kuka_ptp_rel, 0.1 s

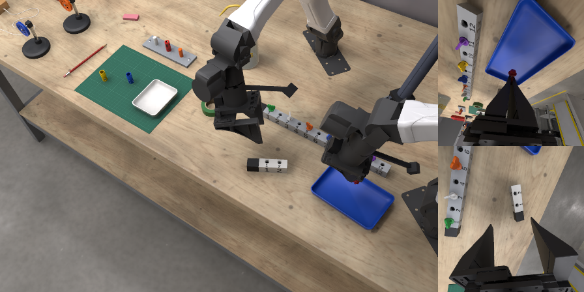R joints 30 25 82 63 73 53, 361 -28 99, 0 33 -94, 36 88 31, 75. L joints 44 -22 134 49 89 5, 205 154 66, 22 -23 -95, 63 77 -4, 2. Camera 573 644 1070, -9 -56 -82, -95 29 -10

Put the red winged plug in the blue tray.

L: PTP_REL {A1 -0.15, A2 0.73, A3 1.88, A4 -2.62, A5 0.00, A6 -0.14}
L: GRIP(0.0)
